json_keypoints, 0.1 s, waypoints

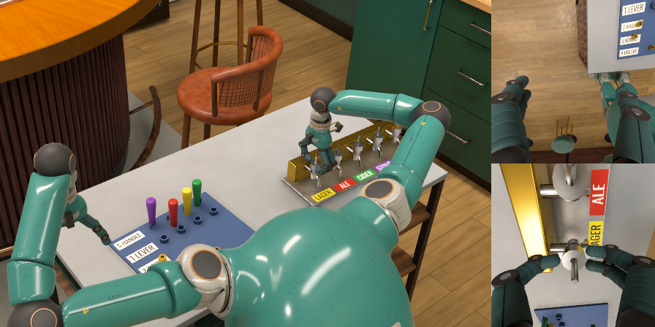R 497 -362 87, 0 0 -100, -99 -11 0, 34, tips 0 -26 129, 12 25 131, -12 25 131. L 276 421 307, -1 -1 -100, 0 -100 1, 126, tips 0 75 145, 12 -74 147, -12 -74 147. Base. Camera -745 634 1335, 67 -41 -62, -50 -87 4
{"right": {"points": [496.5, -361.9, 206.7, 523.7, -358.7, 86.8, 470.2, -364.8, 86.6], "thumb": [0.0, -26.3, 129.4], "index": [11.5, 24.7, 131.0], "middle": [-11.5, 24.6, 130.8]}, "left": {"points": [276.9, 422.2, 427.0, 276.3, 348.3, 307.5, 276.2, 494.4, 306.5], "thumb": [0.0, 75.1, 145.4], "index": [11.5, -74.1, 146.5], "middle": [-11.5, -74.1, 146.5]}, "base": [0.0, 0.0, 0.000]}

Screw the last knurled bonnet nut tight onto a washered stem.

{"right": {"points": [496.4, -362.3, 206.5, 511.9, -346.7, 86.6, 481.3, -377.8, 86.5], "thumb": [0.0, -21.4, 129.4], "index": [11.5, 19.7, 131.0], "middle": [-11.5, 19.6, 130.8]}, "left": {"points": [276.8, 421.3, 427.9, 276.8, 348.2, 307.9, 276.8, 494.3, 307.8]}, "base": [-0.2, -0.1, 0.000]}
